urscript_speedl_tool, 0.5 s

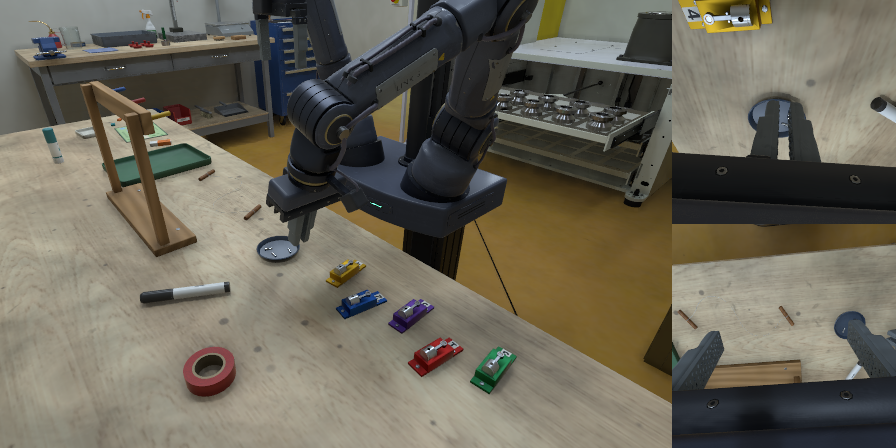R -104 125 848, 0 100 0, 64 0 -76, 110. L -63 357 575, -20 95 24, -77 0 -64, 8. Camera 434, 0 50 86, 100 1 0

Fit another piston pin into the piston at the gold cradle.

speedl(in_tool([0.000, -0.001, 0.000, 0.00, 0.00, 0.00]), a=5) # right
rq_move(0) # right
speedl(in_tool([-0.075, 0.018, 0.111, 0.03, -0.59, 0.06]), a=5) # left
rq_move(234) # left
